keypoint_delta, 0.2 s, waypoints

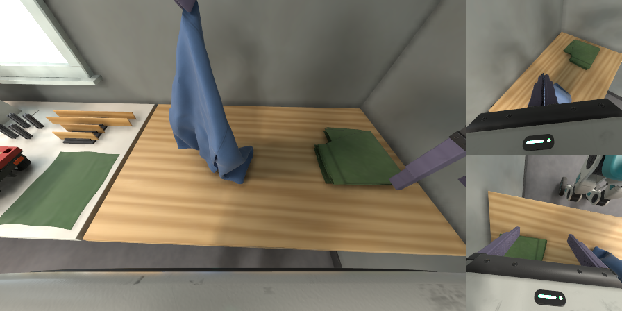R 387 265 143, 0 100 0, -100 0 0, 128. L -86 47 386, 54 69 48, 66 0 -75, 4. Base. Head 0 52. Camera 1327, 0 79 61, 100 0 0

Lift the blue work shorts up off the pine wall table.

R500500500 L500469493510491502504491509 B500500500 E499500
